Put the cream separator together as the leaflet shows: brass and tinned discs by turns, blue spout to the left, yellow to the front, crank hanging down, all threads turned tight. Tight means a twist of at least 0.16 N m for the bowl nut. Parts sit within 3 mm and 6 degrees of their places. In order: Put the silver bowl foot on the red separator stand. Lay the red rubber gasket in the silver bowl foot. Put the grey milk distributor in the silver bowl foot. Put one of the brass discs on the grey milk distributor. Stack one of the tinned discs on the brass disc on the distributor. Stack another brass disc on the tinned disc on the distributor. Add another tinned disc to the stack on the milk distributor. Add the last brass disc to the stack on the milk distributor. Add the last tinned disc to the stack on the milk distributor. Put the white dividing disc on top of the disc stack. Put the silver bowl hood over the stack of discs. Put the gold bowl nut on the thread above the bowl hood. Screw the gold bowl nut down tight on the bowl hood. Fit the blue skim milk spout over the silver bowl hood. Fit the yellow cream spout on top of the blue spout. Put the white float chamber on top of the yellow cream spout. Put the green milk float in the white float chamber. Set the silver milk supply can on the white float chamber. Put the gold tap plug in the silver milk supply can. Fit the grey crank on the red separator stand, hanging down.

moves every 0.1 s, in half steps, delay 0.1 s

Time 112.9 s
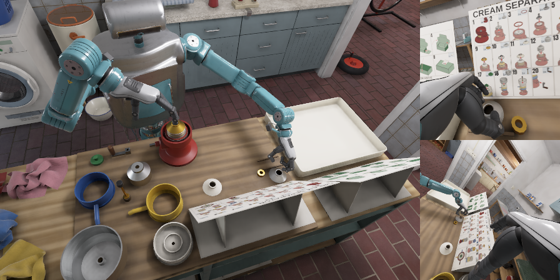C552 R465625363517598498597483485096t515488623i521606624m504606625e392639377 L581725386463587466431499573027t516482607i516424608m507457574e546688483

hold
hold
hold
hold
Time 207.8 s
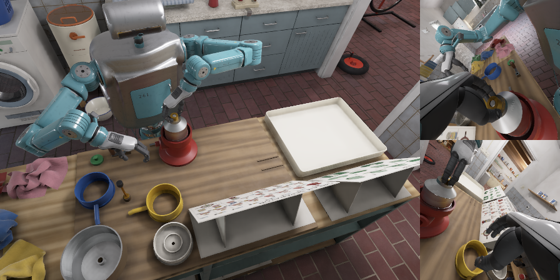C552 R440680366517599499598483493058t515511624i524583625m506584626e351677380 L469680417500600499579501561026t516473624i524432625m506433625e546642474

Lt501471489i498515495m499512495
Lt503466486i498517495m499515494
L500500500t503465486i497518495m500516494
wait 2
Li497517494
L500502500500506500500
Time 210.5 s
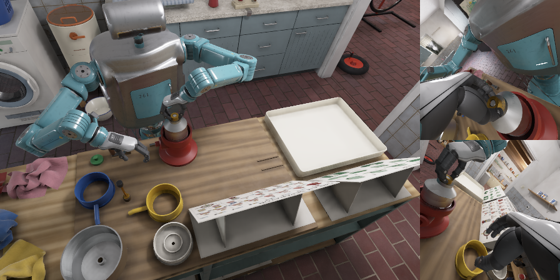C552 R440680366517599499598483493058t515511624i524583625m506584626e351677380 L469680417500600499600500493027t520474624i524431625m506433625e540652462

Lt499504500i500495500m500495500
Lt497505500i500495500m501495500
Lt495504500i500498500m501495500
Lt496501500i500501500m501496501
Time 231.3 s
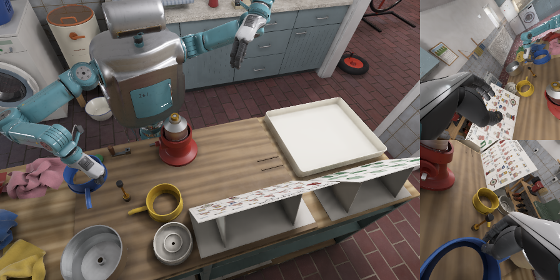C552 R402700359480598509588522458000t515538624i523551625m505550625e328670393 L526615417493598484541518589037t515479624i524427625m507427625e546624494

R502432591502462501500
R510438597502462501500
R518442599502464501500
R530446597502464501500
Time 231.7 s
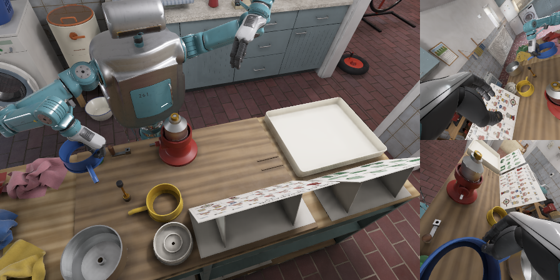C552 R402685378478598503596522483000t515538624i523551625m505550625e328666393 L526615417493598484541518589037t515479624i524427625m507427625e546624494

R541450594502462501500
R551452590502462501500e588482442
R561454587502462501500e598462444
R570454583502462501500t501517493i499491496m501493496e607450450
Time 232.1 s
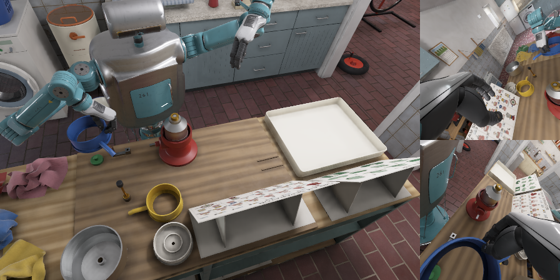C552 R410675397478598497597522509000t515538624i523551625m505550625e341665383 L526615417493598484541518589037t515479624i524427625m507427625e546624494

R578458575502464501500e613444460
R585460568500464500500
R590462563500462500500
R595464557501462498500
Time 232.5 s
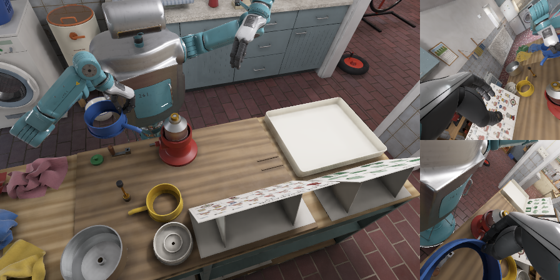C552 R425666413479597491591523534000t515538624i524550624m507550625e365654374 L526615417493598484541518589037t515479624i524427625m507427625e546624494

R597468551503464499500
R599470543501464498500
R601474538501464498500
R605480535500464500500e605478535
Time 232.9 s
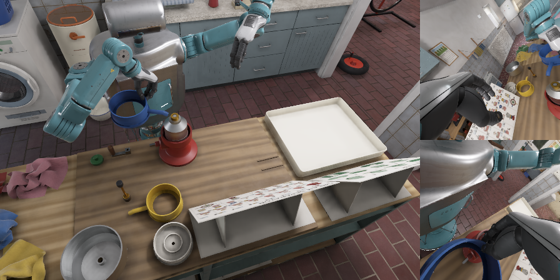C552 R445659423482597487579523557000t515538624i524550624m508550625e393647375 L526615417493598484541518589037t515479624i524427625m507427625e546624494

R606488533498464499500e586460542
R606500529499462497500e567454542
R599514524499466497500e552456539 Le498496504
R573538514501474498500e538486526
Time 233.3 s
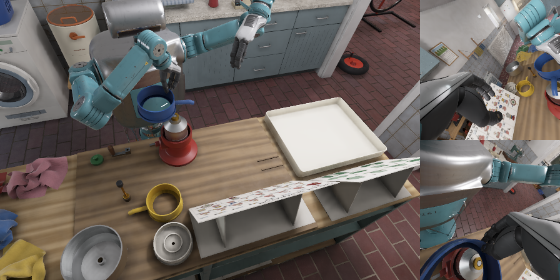C552 R467656430486597482560523576000t515538624i524550624m508550625e412640384 L526615417493598484541518589037t515479624i524427625m507427625e546623494

R543556507501482498500
R517570501501490498500
R504574500499496497500t502518493i497494497m498492496
R501564498
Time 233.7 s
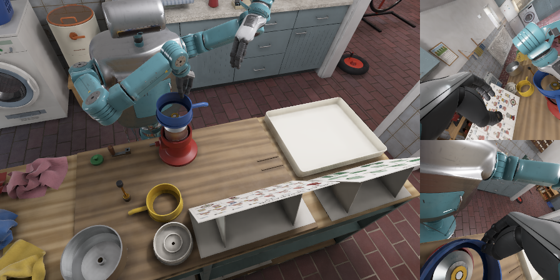C552 R478665433488597481549522584000t515538624i524550624m508550625e418642387 L526615417493598484541518589037t515479624i524427625m507427625e546623495

R500546500
R500524500
hold
hold
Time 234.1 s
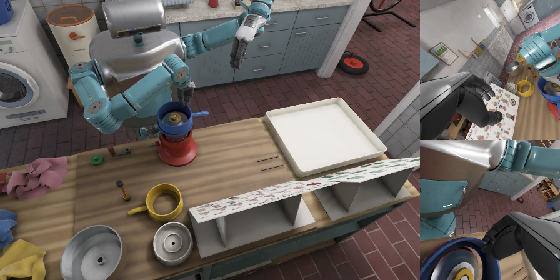C552 R479677432489597480549522584000t515538624i522551624m507550625e417648385 L526615417493598484541518589037t515479624i524427625m507427625e546623495

hold
R503500499500502504500
R504502495501506507500
R507502494500506509500
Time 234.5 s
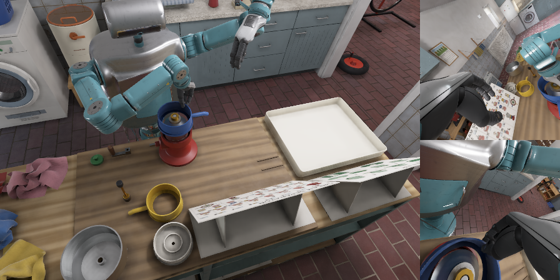C552 R479677432489597480549522584000t515538624i522551624m507550625e418648385 L526615417493598484541518589037t515479624i524427625m507427625e546623495

R506502496501504507500
R503500499500502504500
R500500500
hold
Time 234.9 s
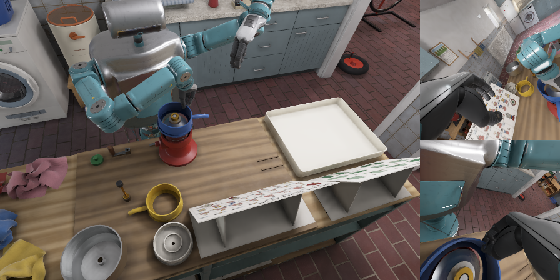C552 R480678431483597482551524583000t515538624i522551624m507550625e419648386 L526615417493598484541518589037t515479624i524427625m507427625e546623495

hold
R503506499497502501500
R503512499496502505500
R502522501
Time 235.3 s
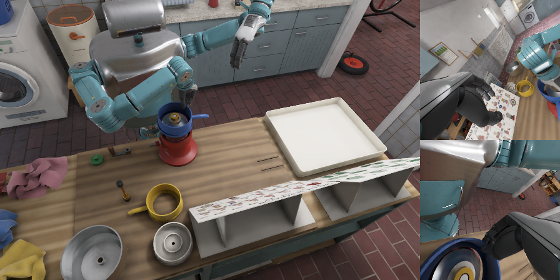C552 R480678431483597481551525582000t515538624i522551624m507550625e419648386 L526615417493598484541518589037t515479624i524427625m507427625e546623495

R500530500
R500542500
R500550500e494524493
R500548500e494522493
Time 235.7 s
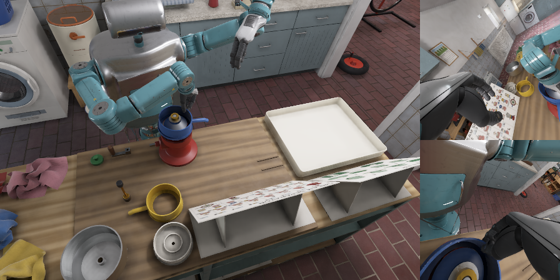C552 R480685431481596480551527582000t515538624i522551624m507550625e420651386 L526615417493598484541518589037t515479624i524427625m507427625e546623495

R500538500e497518497
R500522500e495512496
hold
hold
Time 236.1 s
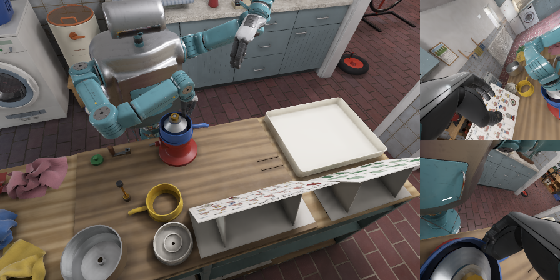C552 R480693431481596480551527582000t515538624i523551624m507550625e419655385 L526615417493598484541518589037t515479624i524427625m507427625e546623495

hold
hold
R500502500t501509497i500496499m499496499
Rt501500500i500499500m500499500
Rt500499500i500501500m500501500
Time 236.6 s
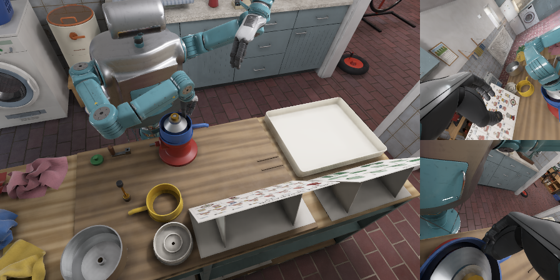C552 R480693431481596480551527582000t516538624i523551625m506550625e419655385 L526615417493598484541518589037t515479624i524427625m507427625e546623494

Rt500499500i500502500m500502500
Rt500499500i500503500m500503500
Rt500498500i500503500m500504500
Rt499497500
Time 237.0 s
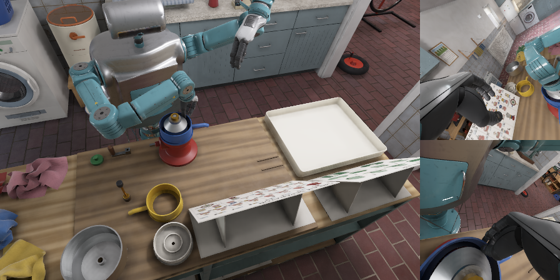C552 R480693431481596480551527582002t516536624i523554625m506552625e419655385 L526615417493598484541518589037t515479624i524427625m507427625e546623494

hold
Rt499496500
hold
Rt499496500
hold
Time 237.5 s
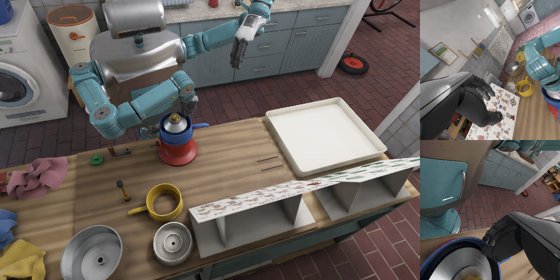C552 R480693431481596480551527582005t516535624i523555625m506555625e419655385 L526615417493598484541518589037t515479624i524427625m507427625e546623494

Rt499496501
hold
Rt500496501
R499498497t500496501
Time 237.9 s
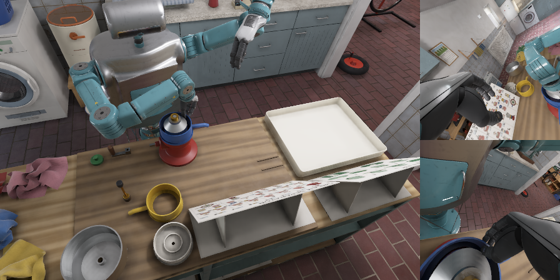C552 R480693431481596480551527582006t515534623i523555625m506555625e419655385 L526615417493598484541518589037t515479624i524427625m507427625e546623494

R499480497
R500458496t500493501i500504500m500504500
R510448483t500487500i500511500m500512500
R519450464t500492500
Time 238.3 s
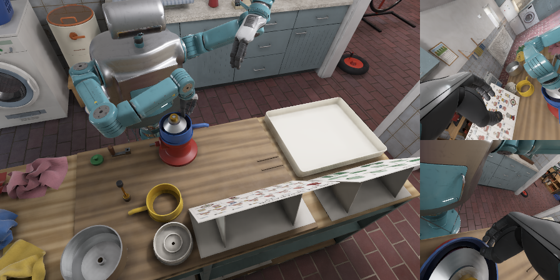C552 R480689431481596480551527582011t515531624i523556625m506556625e419653385 L526615417493598484541518589037t515479624i524427625m507427625e546623494

R527458436t500499500
R529468412t500503500i501503500m500503500
R521486397501500498500t500503500e493492497
R510504392500500496500e483500490
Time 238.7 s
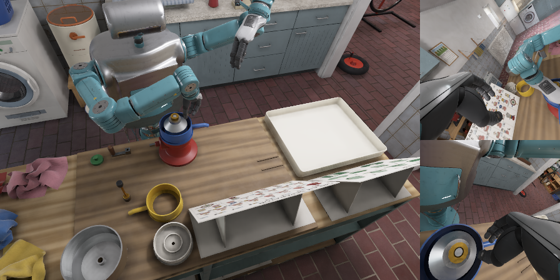C552 R485680419481596481551527582027t515525624i523566625m507567625e420649386 L526615417493598484541518589037t515479624i524427625m507427625e546623494

R499522392e478512486
R491536395500500496500e477520483
R482550401
R476558408499502497500
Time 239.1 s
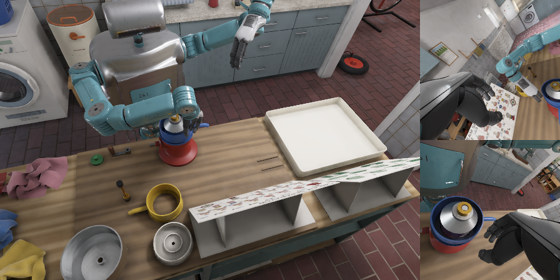C552 R486682399483597481552525582026t515526624i524567625m507567625e417651384 L526615417493598484541518589037t515479624i524427625m507427625e546623494

R470566416497502497500
R466570421500500496500
R464576426500500496500
R465580433
